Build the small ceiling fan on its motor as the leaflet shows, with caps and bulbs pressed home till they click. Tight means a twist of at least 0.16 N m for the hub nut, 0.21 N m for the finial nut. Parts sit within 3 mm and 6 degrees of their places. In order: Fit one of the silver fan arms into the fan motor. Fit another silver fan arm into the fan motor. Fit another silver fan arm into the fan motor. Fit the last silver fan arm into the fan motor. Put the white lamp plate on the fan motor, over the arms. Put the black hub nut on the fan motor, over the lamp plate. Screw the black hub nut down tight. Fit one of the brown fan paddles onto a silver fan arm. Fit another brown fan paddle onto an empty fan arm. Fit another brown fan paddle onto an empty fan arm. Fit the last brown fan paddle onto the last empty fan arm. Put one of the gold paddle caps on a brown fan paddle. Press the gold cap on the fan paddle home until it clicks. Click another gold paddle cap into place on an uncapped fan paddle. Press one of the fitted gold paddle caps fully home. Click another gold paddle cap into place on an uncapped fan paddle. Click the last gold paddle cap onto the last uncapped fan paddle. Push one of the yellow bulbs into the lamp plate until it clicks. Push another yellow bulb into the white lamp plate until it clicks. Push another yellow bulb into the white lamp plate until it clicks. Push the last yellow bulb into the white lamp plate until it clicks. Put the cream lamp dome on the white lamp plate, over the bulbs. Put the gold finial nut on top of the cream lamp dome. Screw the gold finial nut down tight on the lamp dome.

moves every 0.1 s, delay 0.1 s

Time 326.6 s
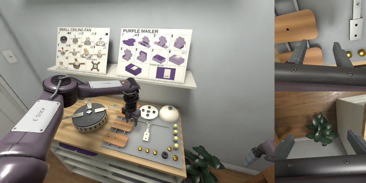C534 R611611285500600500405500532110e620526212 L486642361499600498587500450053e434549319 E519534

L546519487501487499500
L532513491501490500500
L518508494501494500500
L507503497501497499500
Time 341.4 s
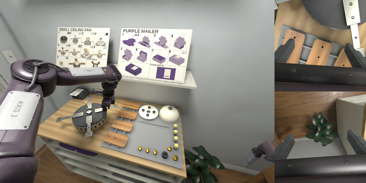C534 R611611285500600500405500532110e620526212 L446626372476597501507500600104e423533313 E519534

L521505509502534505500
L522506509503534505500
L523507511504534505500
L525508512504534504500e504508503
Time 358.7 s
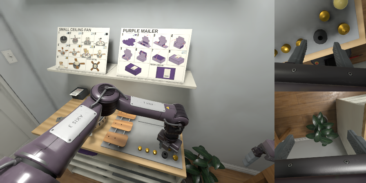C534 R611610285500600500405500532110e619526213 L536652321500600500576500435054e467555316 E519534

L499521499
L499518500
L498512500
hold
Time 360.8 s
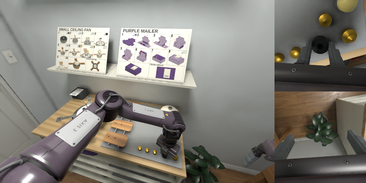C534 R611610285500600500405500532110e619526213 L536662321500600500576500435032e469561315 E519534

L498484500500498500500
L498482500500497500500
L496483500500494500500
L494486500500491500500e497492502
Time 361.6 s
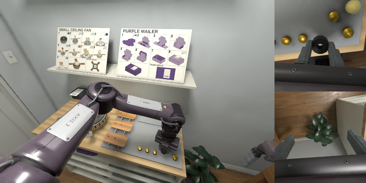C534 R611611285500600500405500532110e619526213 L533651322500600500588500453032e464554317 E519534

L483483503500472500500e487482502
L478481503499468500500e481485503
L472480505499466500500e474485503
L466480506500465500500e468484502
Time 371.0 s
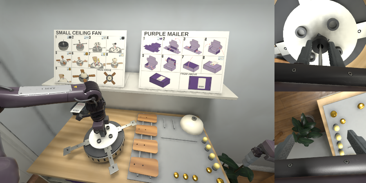C534 R611611285500600500405500532110e620526213 L447634338500600500496500600032e391540296 E519534

L500501499500554500500
L500501499500554499500
L500501500500554500500
L500501500500554500500
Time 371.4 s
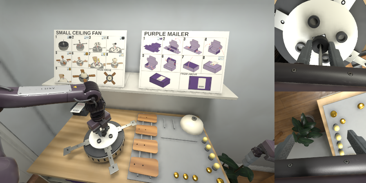C534 R611611285500600500405500532110e620526213 L447634338500600500570500572032e391540296 E519534

L501501500500554500500
L501501500500554500500
L501501500500554500500
L501501500500555500500
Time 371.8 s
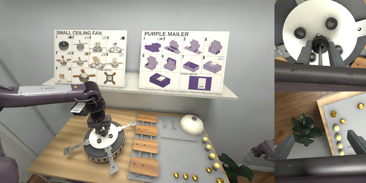C534 R612611285500600500405500532110e620526213 L447634338500600500600500499032e392540296 E519534

L501501500500555500500e503502503
L501501500500554500500
L501501500500554500500
L501501500500554500500
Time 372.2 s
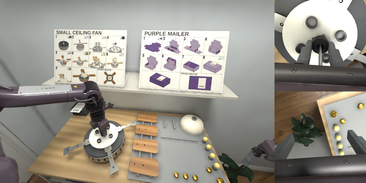C534 R612610285500600500405500532110e620526213 L447634338500600499567499426032e392540296 E519534

L502501500500554500500
L502501500500554500500
L502501499501554500500
L502501499501554500500
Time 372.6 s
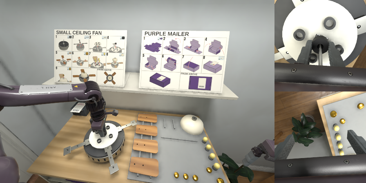C534 R612610285500600500405500532110e620526213 L447634338500600499491499400032e392539297 E519534

L502501499500555500500
L502501499500551500500
L502501499500532500500
hold
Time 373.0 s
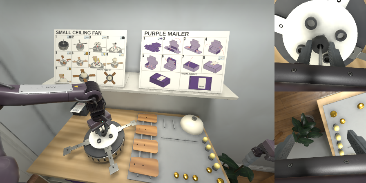C534 R612610285500600500405500532110e620526213 L447634338499600500426499433032e393538297 E519534

hold
hold
L500499499
hold
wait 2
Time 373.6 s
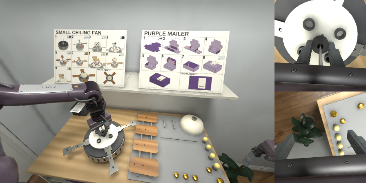C534 R611610285500600500405500532110e620526213 L447634338499600500423499436032e392538296 E519534

L500499499
hold
hold
hold
L500499499500500500513
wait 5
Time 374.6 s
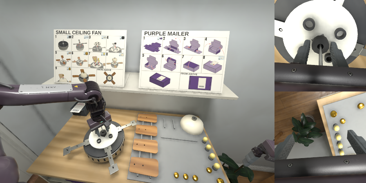C534 R611610285500600500405500532110e620526213 L447634338499600500423499436045e392538296 E519534

L499500499500495500500
L500501499501475500500
L501501498501455500500
L500500498500446499500
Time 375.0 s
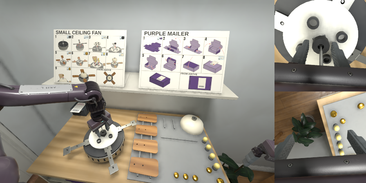C534 R611610285500600500405500532110e620526213 L447634338499600500442500418045e392539296 E519534

L500500499500445499500e500503501
L499500499500445500500
L500499499500445500500
L500499499500444500500
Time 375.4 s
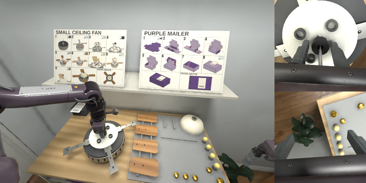C534 R611610285500600500405500532110e620526213 L447635338500600500522500403045e392541296 E519534

L499499499500444500500e502501502
L499499499500445500500
L500499499500445500500
L500500499500445500500
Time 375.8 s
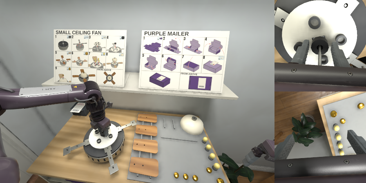C534 R611610285500600500405500532110e620526213 L447634338500600499588500452045e391542296 E519534

L500500499500445500500e500502501
L499499498500445500500
L500499499500445500500
L500499499500445500500e502501502
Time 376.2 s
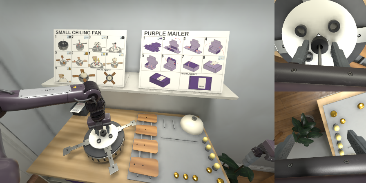C534 R611610285500600500405500532110e620526213 L447634338501600499594500534045e390544296 E519534

L499499499500445500500
L500499499500445500500
L500500499500445500500
L500500499500445500500e502500502
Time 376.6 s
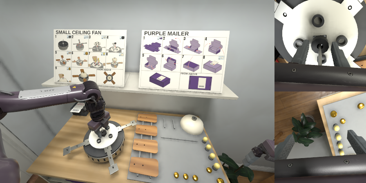C534 R611610285500600500405500532110e620526213 L447634338501600500537500593045e390546296 E519534

L499499499500444500500
L500499499500445500500
L500500499500445500500
L499499499500445500500e502500502
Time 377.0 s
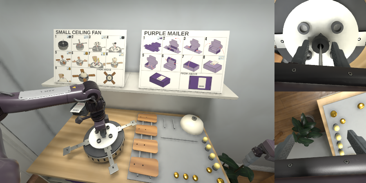C534 R611610285500600500405500532110e620526213 L447634338500600500455500589045e390547296 E519534

L499499499500445500500
L500499499500445500500
L500500499500445500500
L500499499500445500500e501500502
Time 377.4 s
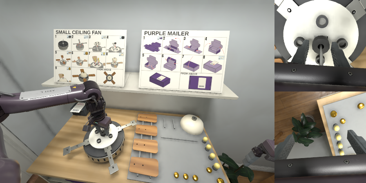C534 R611610285500600500405500532110e620526213 L447634338500600500403500525045e390548296 E519534

L499499499500450500500
L499499499500471500500
L500500499500491500500
hold
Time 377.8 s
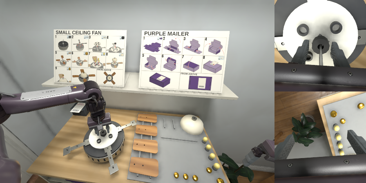C534 R611610285500600500405500532110e620526213 L447634338499600500405499468045e390548296 E519534

hold
L500499499500500499495
hold
hold
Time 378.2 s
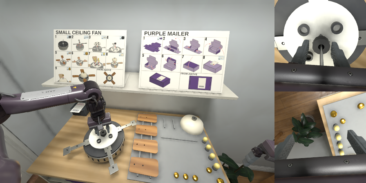C534 R611610285500600500405500532110e620526213 L447634338500600500405500468045e390548296 E519534

hold
L499499499500500500495
hold
L501499499501500500495
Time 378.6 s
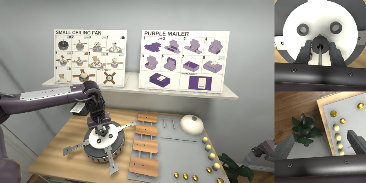C534 R611610285500600500405500532110e620526213 L447634338500600500405500468036e390549296 E519534

hold
L501499499500505500495
L501499499500524500500
L501499499500543500500e502497502
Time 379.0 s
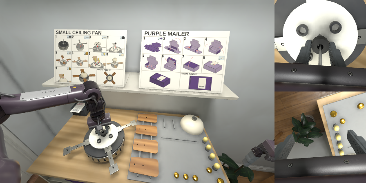C534 R611610285500600500405500532110e620526213 L447634338500600500403500475035e390549296 E519534

L501499499500551500500
L501499499500552500500
L501499499500551500500e504496503
L501499499500552500500
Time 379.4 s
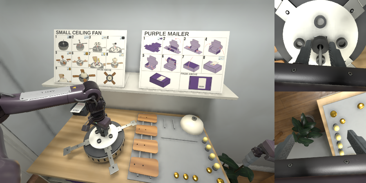C534 R611610285500600500405500532110e620526213 L447635338500600500412500548035e390548296 E519534

L501499499500553500500
L501499499500552500500
L501499499500552500500e502496502
L501499499500552500500
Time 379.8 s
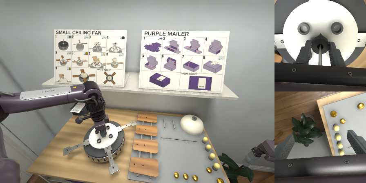C534 R611610285500600500405500532110e620526213 L447635338500600500473500596035e390547296 E519534

L501499499500552500500
L501499499500552499500e502495501
L501499499500552499500
L501499499500552500500
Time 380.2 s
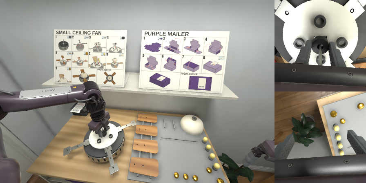C534 R611611285500600500405500532110e620526213 L447635338500600500549500587035e390546296 E519534

L501499499500552500500
L501499499500551500500e503494502
L501499499500551500500
L501499499500552500500
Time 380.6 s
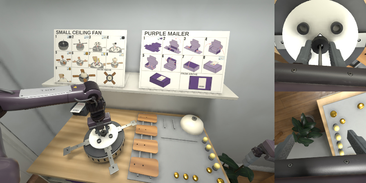C534 R611610285500600500405500532110e620526213 L447634338500600500596500527035e391544296 E519534

L501499499500552500500
L501499499500552500500e503494502
L501499499500552500500
L501499499500551500500
